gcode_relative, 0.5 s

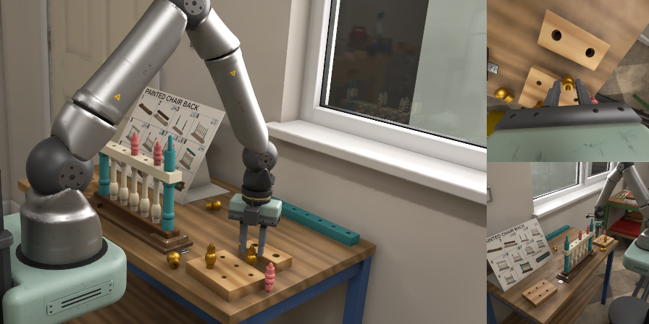R 450 -106 61, 0 0 -100, 50 -86 0, 30. Base. Camera -441 -921 657, 68 66 -31, 71 -70 7

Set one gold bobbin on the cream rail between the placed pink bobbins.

G91 G1 X0.0 Y0.0 Z6.5 A0.0 B0.1 C0.5 S0.2
